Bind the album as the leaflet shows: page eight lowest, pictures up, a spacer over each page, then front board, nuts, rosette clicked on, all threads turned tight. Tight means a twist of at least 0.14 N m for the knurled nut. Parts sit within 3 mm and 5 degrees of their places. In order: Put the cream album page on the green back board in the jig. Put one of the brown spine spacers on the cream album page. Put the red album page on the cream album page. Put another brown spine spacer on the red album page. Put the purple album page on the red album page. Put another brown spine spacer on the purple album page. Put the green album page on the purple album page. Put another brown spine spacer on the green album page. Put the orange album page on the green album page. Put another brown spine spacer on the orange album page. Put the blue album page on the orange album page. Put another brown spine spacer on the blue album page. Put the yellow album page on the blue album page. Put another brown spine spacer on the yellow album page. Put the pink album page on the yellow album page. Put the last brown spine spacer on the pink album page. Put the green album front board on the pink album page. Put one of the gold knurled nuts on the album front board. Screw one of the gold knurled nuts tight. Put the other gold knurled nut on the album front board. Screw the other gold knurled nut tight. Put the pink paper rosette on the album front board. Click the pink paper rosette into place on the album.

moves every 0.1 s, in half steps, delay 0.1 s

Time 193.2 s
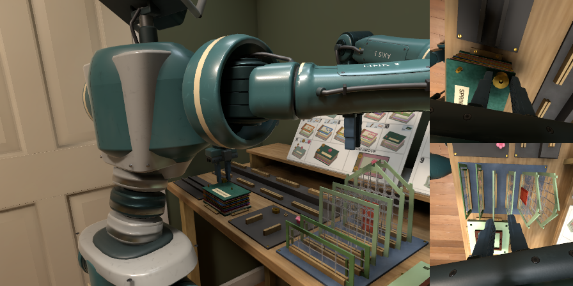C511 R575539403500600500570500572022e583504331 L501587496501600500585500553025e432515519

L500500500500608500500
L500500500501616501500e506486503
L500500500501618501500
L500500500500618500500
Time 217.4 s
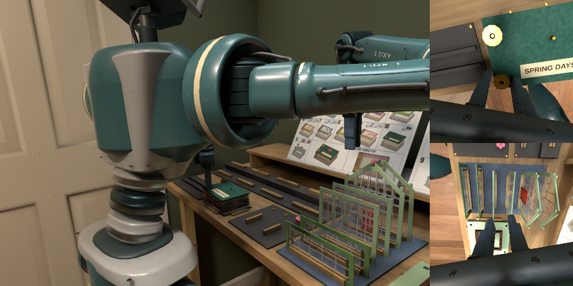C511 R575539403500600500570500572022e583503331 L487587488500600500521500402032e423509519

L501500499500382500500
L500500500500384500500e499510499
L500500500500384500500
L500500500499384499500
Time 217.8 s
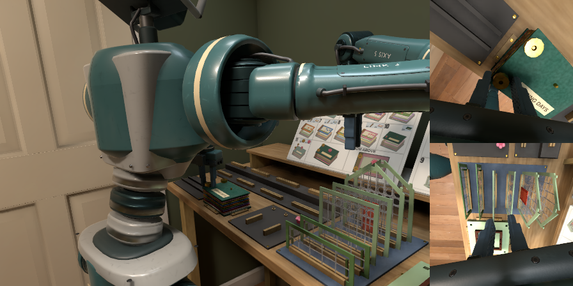C511 R575539403500600500570500572022e583504331 L487587488500600500589500454032e423511519

L500500500499382499500e494510497
L500500500500398500468
L500500500500480500500
L500500500500566500500
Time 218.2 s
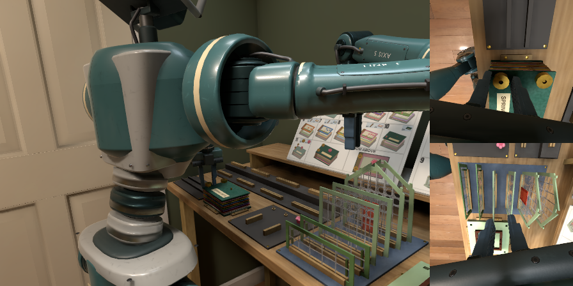C511 R575539403500600500570500572022e583503331 L487587487500600500593500536030e421514519

L501500501501606501500e507486504
L501500501501612501500
L501500501500612500500
L501500501500614500500e503486503
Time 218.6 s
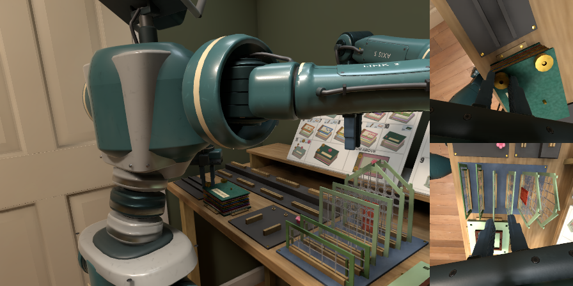C511 R575539403500600500570500572022e583504331 L486587487500600500596500473022e422512519

L501500501500614500500
L501500501500612500500
L501500501501612501500e509486502
L501500501501612501500
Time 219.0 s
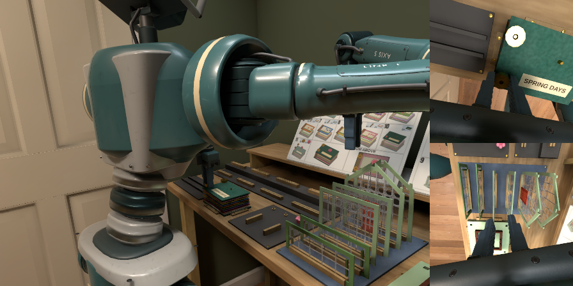C511 R575539403500600500570500572022e583504331 L486587487500600500543500410022e423510519

L501500501500614500500
L501500501500614500500e507486501
L501500501501612501500
L501500501501612501500
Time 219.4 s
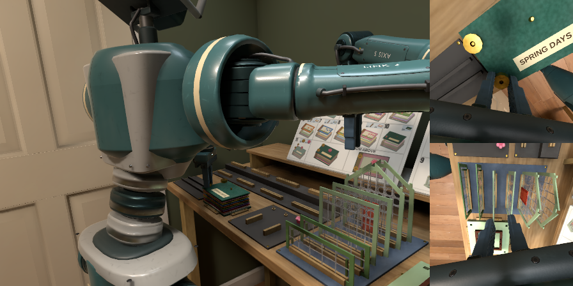C511 R575539403500600500570500572022e583504331 L486587487500600500460500408022e424507520

L501500501500614500500e507484501
L501500501500614500500
L501500501501612501500
L501500501501612501500
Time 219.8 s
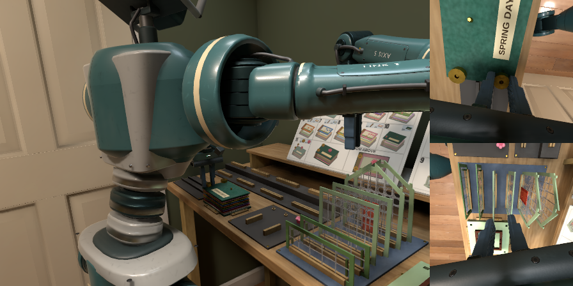C511 R575539403500600500570500572022e583504331 L487588487500600500405500470022e426504520

L501500501501614501500
L501500501501612501500e510482501
L501500501501612501500
L501500501501612501500
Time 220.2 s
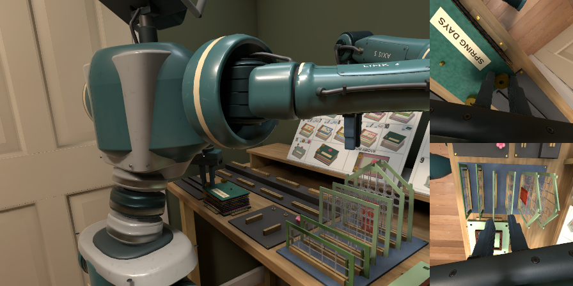C511 R575539403500600500570500572022e583503331 L487588487500600500414501551022e427501520

L501500501501612501500
L501500501501612501500e511486499
L501502501501614501500
L501502501501606501500
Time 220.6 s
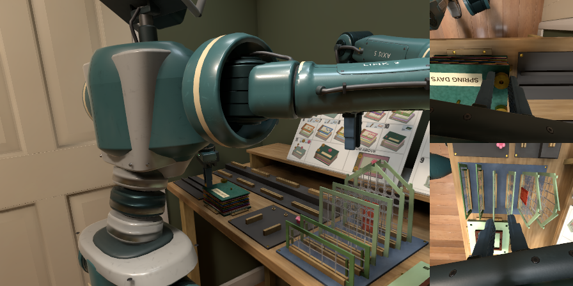C511 R575539403500600500570500572022e583503331 L487588487500600499482501598022e428499520

L501500501501566501500
hold
L500500503503504500500
hold
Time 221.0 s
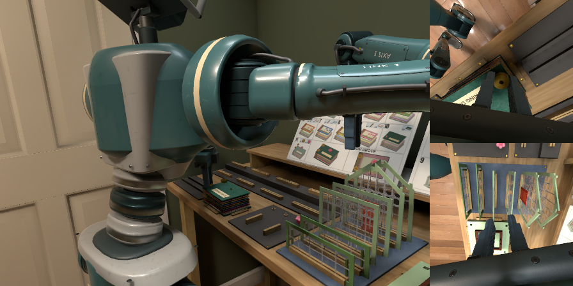C511 R575539403500600500570500572022e583504331 L487588487500600499532501595022e429497520

hold
L501500501501450499510e500500500
L501500501501402499500
L500502500500384500500
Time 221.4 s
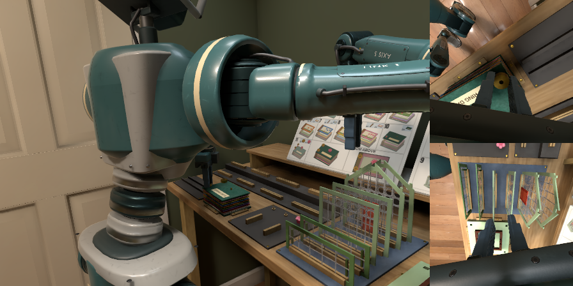C511 R575539403500600500570500572022e583504331 L487588487500600500519500598027e429497520

L499500499500386500500
L497500500500386500500e494508500
L500500500501386499500
L500500500501384499500
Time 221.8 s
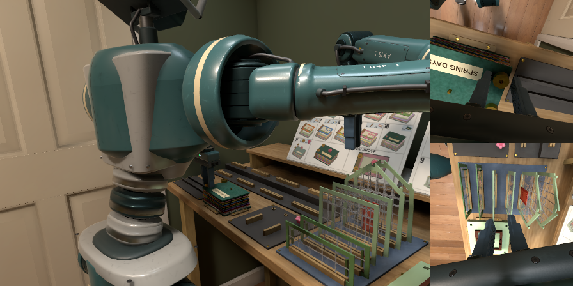C511 R575539403500600500570500572022e583504331 L487588488500600500438500578032e428500520

L500500500499384499500
L500500500499384499500e494510500
L500500500500386500500
L501500499500386500500
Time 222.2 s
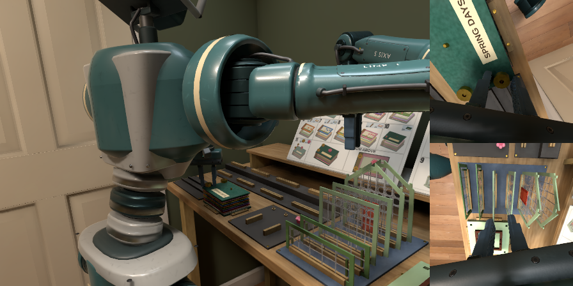C511 R575539403500600500570500572022e583504331 L487588488500600500400500502032e426503520

L500500500501386499500
L500500500501386499500e492510500
L499500499499386499500
L500500500499384499500
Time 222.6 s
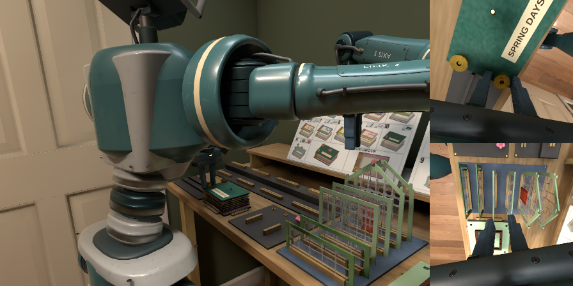C511 R575539403500600500570500572022e583504331 L487588488500600500433500426032e425506520

L500500500501384499500e494506500
L500500500501386499500
L501500499500386500500
L500500500500386500500
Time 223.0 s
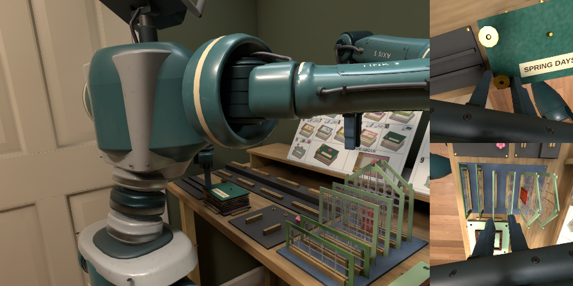C511 R575539403500600500570500572022e583503331 L487587487500600500514500401032e424508519

L500500500500386500500e497506500
L500500500499386499500
L500498500500386497500
L500500500500384500500
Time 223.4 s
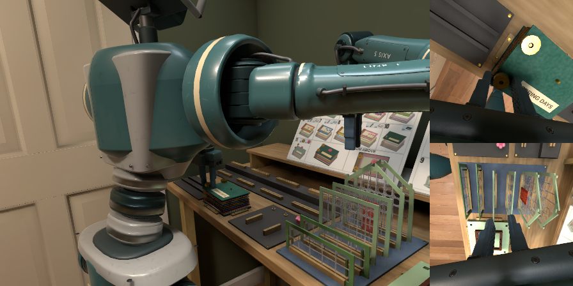C511 R575539403500600500570500572022e583504331 L487587487500600500584500446032e423511519

L500500500500384500500e499510499
L500500500500386500500
L500500500500402500468
L500500500500484500500
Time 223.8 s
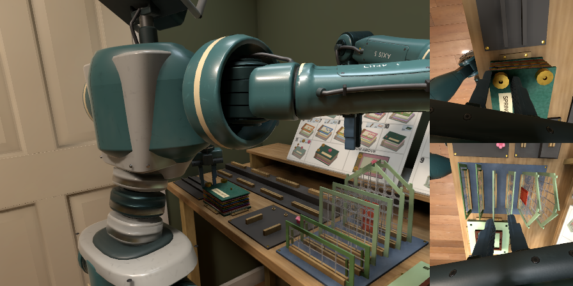C511 R575539403500600500570500572022e583504331 L487587487500600500595500530032e422514519

L500500500500570500500e503486503
L501500501500610500500
L501500501500620500500
L501500501500620500500
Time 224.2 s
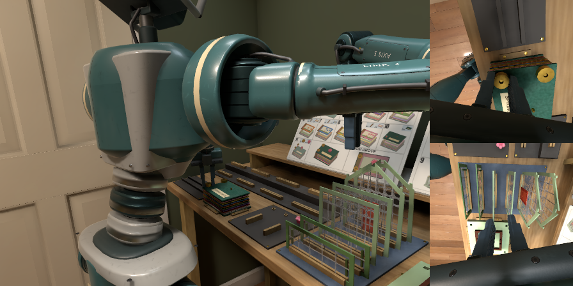C511 R575539403500600500570500572022e583504331 L487587487500600500600500501022e422512519

L501500501501618501500e504486504
L501500501501618501500
L501500501501618501500
L501500501501620501500e509486502
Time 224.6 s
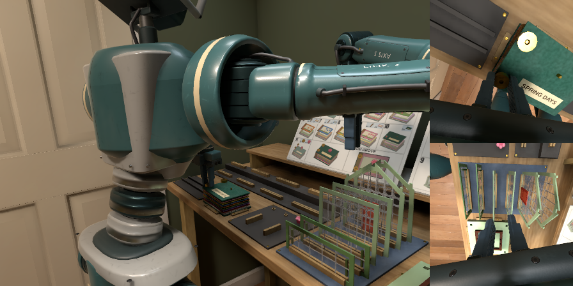C511 R575539403500600500570500572022e583504331 L487587487500600500563500423022e423510519

L501500501501620501500
L501500501501620501500e509484502
L501500501501618501500
L501500501501618501500
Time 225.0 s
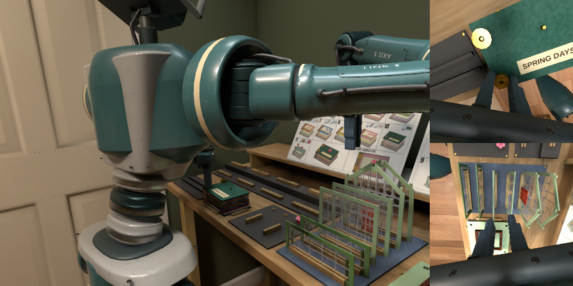C511 R575539403500600500570500572022e583504331 L487587487500600500479500402022e424507520

L501500501500620500500e507484501
L501500501500618500500
L501500501501618501500
L501500501501620501500
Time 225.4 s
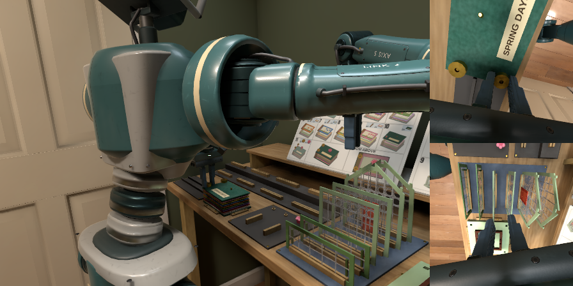C511 R575539403500600500570500572022e583504331 L487587487500600500411500455022e425504520

L501500501501620501500e509484502
L501502501501618501500
L501502501501618501500
L501502501501618501500e507484501
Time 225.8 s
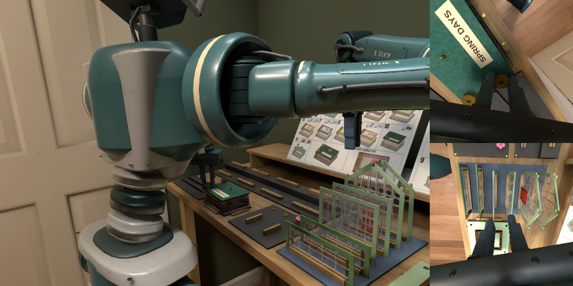C511 R575539403500600500570500572022e583503330 L487588487500600500409500542022e427502520

L501502501501610501500
L501500501501570501500
L501500501501526501500
hold
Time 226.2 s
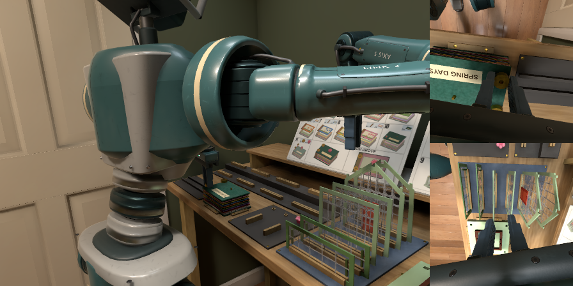C511 R575539403500600500570500572022e583504331 L487588487500600500461500592022e428499520

hold
L501500501500450500510
L501500501500400500500e497510500
L500502500500382500500
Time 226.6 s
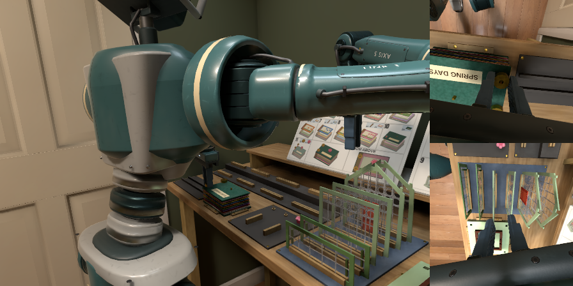C511 R575539403500600500570500572022e583504331 L487587487500600500451501587026e428500520

L499502499500384500500
L497500500500384500500e493510499
L500498500501382499500
L500500500501384499500
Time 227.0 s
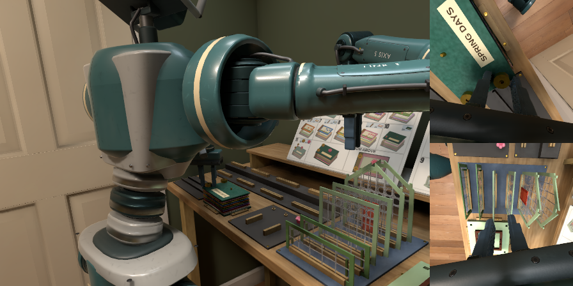C511 R575539403500600500570500572022e583504331 L487588488500600500402500517032e426503520

L500500500500384500500
L500500500499382499500e496508499
L500500500500384500500
L500500500500384500500
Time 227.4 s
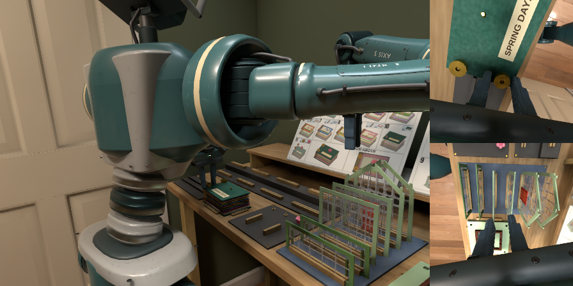C511 R575539403500600500570500572022e583503331 L487587488500600500424500435032e425505520

L500500500501384499500
L500500500501382499500e492510500
L500500500500384497500
L500500500499384499500
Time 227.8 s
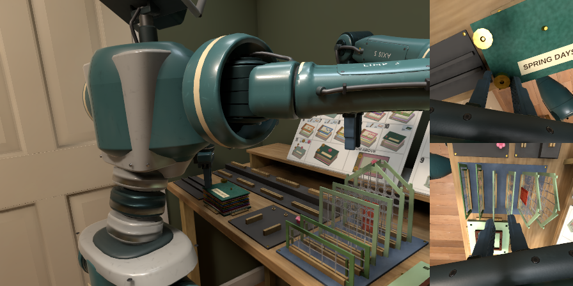C511 R575539403500600500570500572022e583504331 L487588488500600500502500400032e424508520

L499500499500384500500e499510499
L500500500500382500500
L501500499500384500500
L500500500500384500500e494506500
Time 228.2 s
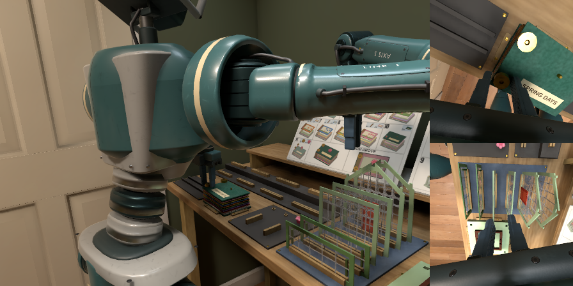C511 R575539403500600500570500572022e583504331 L487587488500600500579500438032e423511519

L500500500501384499500
L500500500501384499500
L500500500499398499468
L500500500500480500500e500500500
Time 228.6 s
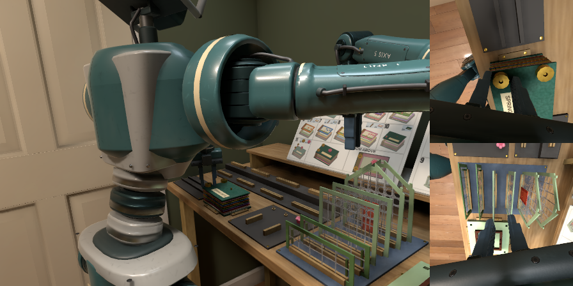C511 R575539403500600500570500572022e583504331 L487587487500600501598500521032e422513519

L500500500500568500500
L501500501500610500500
L500500500500616500500e506484503
L500500500501616501500
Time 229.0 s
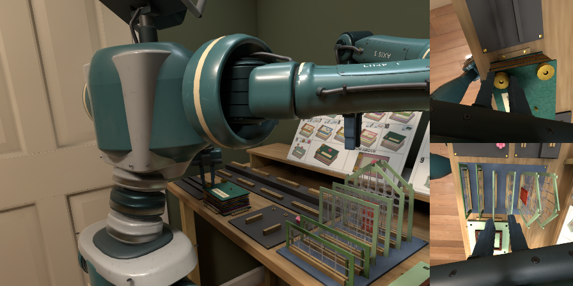C511 R575539403500600500570500572022e583504331 L487587487500600500600500494022e422513519

L500500500501616501500
L500500500500616503500
L500500500500616503500e509486502
L500500500501616501500
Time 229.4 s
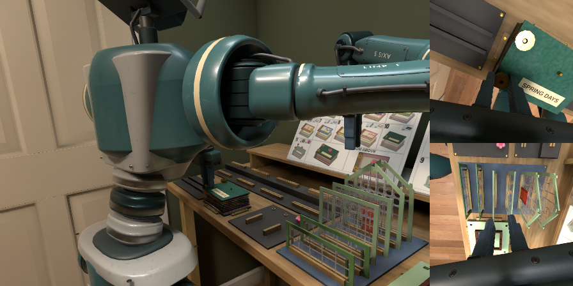C511 R575539403500600500570500572022e583504331 L487587487500600500560500420022e423510519

L500500500501616501500
L501500501501616501500e509486502
L501500501501616501500
L501500501501616501500
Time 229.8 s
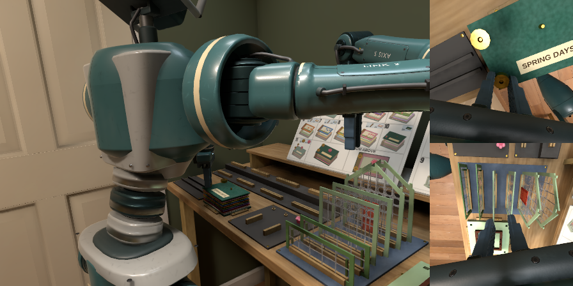C511 R575539403500600500570500572022e583504331 L487588487500600500476500403022e424507520

L501500501501616501500e509482502
L501500501500616500500
L501500501501616501500
L501500501501616501500
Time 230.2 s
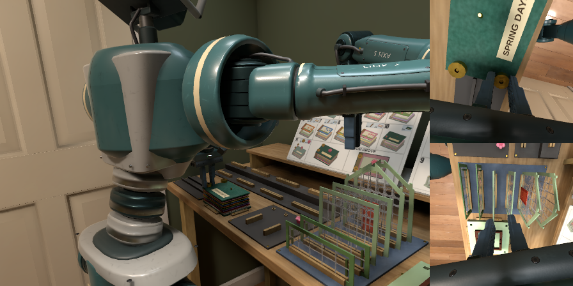C511 R575539403500600500570500572022e583504331 L487588487500600500410500456022e425504520

L501500501501616501500e506488503
L501500501501616501500
L501500501501608501500e511484499
L501500501501568501500
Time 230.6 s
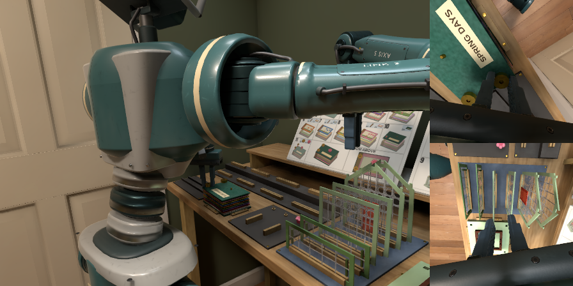C511 R575539403500600500570500572022e583503331 L487588487500600500409500541022e427502520

hold
hold
hold
L501500501501530501500
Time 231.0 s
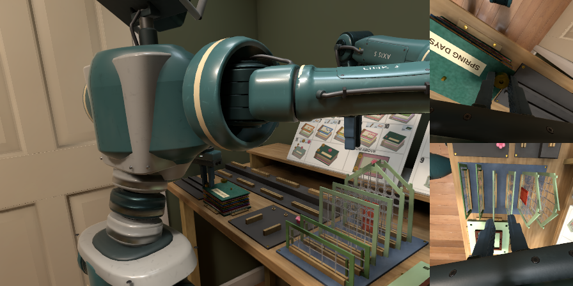C511 R575539403500600500570500572022e583504331 L487588487500600500425500566022e427501520

L501500501501560501500
L501500501501570501500
L501500501501564501500
L500500500500542500500
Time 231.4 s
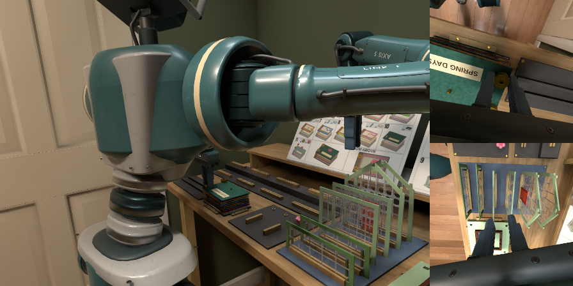C511 R575539403500600500570500572022e583504331 L487588487500600500451500587023e428500520

L497500500500518500500
hold
hold
R493516507500504500515e502498504 L499500501499502501510
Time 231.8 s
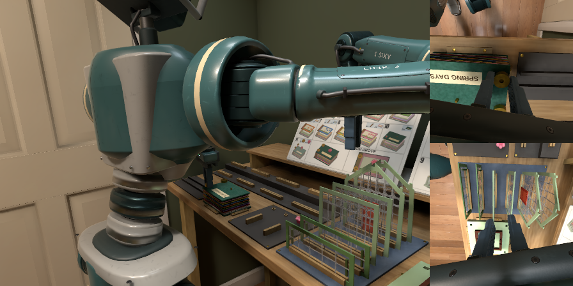C511 R575539403500600500570500572022e583504331 L487588487501600500468500595024e428500520

R488536516500506500500e504504514 L499498501499500501508
R480560525500510500500e507514522 L499482501501500501500
R473576533500514500500 L497464503501498501540
R471584538500514500500 L490456526500490500540
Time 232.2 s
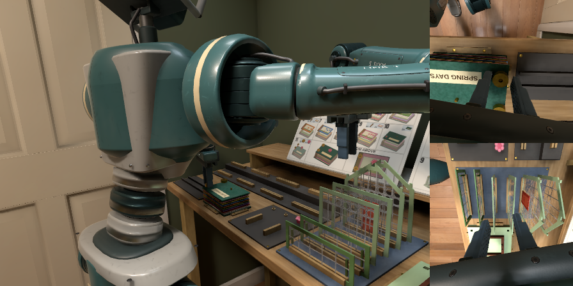C511 R573546406500600500573500568037e584505333 L487586488500600500468500595032e428498520

R470584543500514500500 L479460553500480500540
R467584546500514500500 L471466574500470500540
R467582548500512500500 L469472585500466500500e435490485
R467578551500510500500 L468474589500464500500
